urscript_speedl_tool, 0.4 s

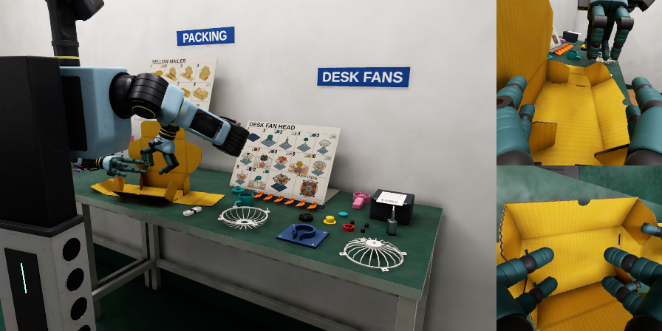R -341 339 1288, -35 94 2, -88 -33 34, 48, tips 19 -32 117, 19 32 117, -19 33 119, -19 -32 118. L -445 353 1368, 94 9 -33, -32 -16 -94, 112, tips 19 66 131, 19 -66 131, -19 -63 132, -19 66 131. Base. Camera 455, 0 24 97, 100 0 0

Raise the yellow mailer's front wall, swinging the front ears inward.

speedl(in_tool([0.134, -0.040, -0.004, -0.75, 0.22, 0.11]), a=5) # right
rq_move(189) # right
set_thumb([0.000, 0.004, -0.004]) # right
set_index([0.000, -0.009, -0.004]) # right
set_middle([0.000, -0.008, -0.004]) # right
set_ring([0.000, 0.010, -0.004]) # right
speedl(in_tool([0.000, 0.001, 0.001, 0.00, 0.00, 0.00]), a=5) # left
rq_move(0) # left
set_thumb([0.000, 0.000, 0.000]) # left
set_index([0.000, 0.000, 0.000]) # left
set_middle([0.000, -0.006, -0.002]) # left
set_ring([0.000, 0.000, 0.000]) # left
set_base([0.000, 0.000, 0.000])
